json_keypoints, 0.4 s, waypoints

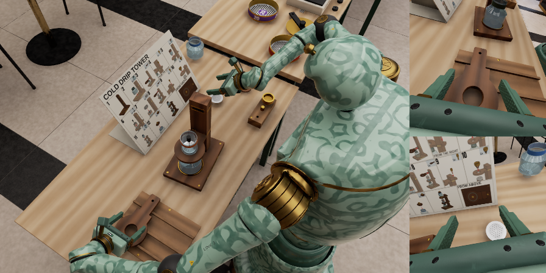R 584 -150 137, 80 19 -57, 23 -97 0, 78. L 439 453 69, 14 -81 -56, -99 -17 0, 84. Base. Camera 16 566 1144, 36 -41 -84, -75 -66 0
{"right": {"points": [488.0, -172.4, 205.6, 572.4, -102.0, 136.8, 595.2, -197.6, 137.1]}, "left": {"points": [422.2, 550.9, 136.5, 387.3, 444.6, 68.8, 490.0, 461.9, 68.9]}, "base": [0.0, 0.0, 0.000]}

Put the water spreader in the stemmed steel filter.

{"right": {"points": [472.8, -208.0, 111.9, 557.6, -137.2, 43.9, 580.4, -232.9, 43.9]}, "left": {"points": [422.2, 551.0, 136.3, 387.2, 444.6, 68.7, 490.0, 461.9, 68.7]}, "base": [-0.1, -0.1, 0.000]}
